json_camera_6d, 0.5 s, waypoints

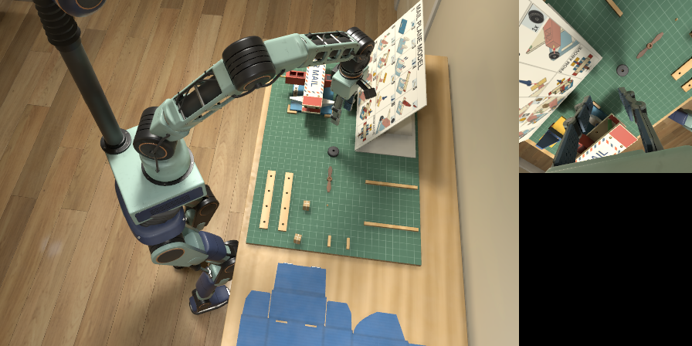R 250 -185 1455, 2 49 87, -63 68 -38, 56. Base. Camera 2176, -1 -50 -87
{"arm": {"position": [0.250, -0.185, 1.455], "rotation": [0.780, 0.538, -0.319, -0.625, 0.684, -0.375], "gripper": 0.056}, "base": [0.000, 0.000, 0.000]}

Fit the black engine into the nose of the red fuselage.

{"arm": {"position": [0.234, -0.093, 1.491], "rotation": [0.603, 0.689, -0.402, -0.798, 0.528, -0.291], "gripper": 0.056}, "base": [0.000, 0.000, 0.000]}
